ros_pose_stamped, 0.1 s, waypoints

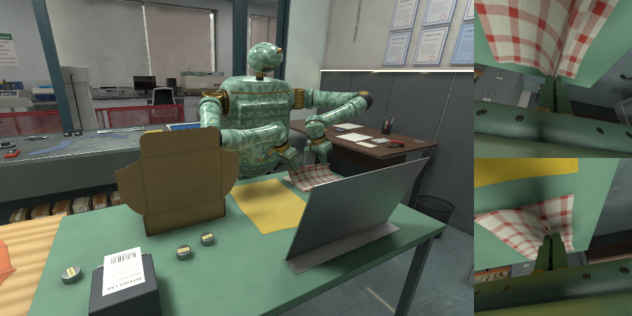R 321 48 67, -2 54 -84, -100 -2 1, 2. L 323 231 64, 1 41 -91, -100 -1 -1, 2. Base. Camera 1112 -621 475, -84 41 -34, 44 90 1
right_pose: {position: {x: 0.3211, y: 0.0476, z: 0.0667}, orientation: {x: -0.683, y: 0.674, z: 0.203, w: 0.194}}
right_gripper: {position: 0.0023}
left_pose: {position: {x: 0.3234, y: 0.2310, z: 0.0636}, orientation: {x: -0.697, y: 0.685, z: 0.146, w: 0.154}}
left_gripper: {position: 0.0022}
base: {forward: 0.0000, left: 0.0000, turn_left: 0.000}

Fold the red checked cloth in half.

right_pose: {position: {x: 0.2974, y: 0.0495, z: 0.0367}, orientation: {x: -0.684, y: 0.675, z: 0.200, w: 0.190}}
left_pose: {position: {x: 0.3036, y: 0.2311, z: 0.0338}, orientation: {x: -0.695, y: 0.686, z: 0.150, w: 0.154}}
left_gripper: {position: 0.0000}
base: {forward: 0.0002, left: 0.0000, turn_left: 0.000}
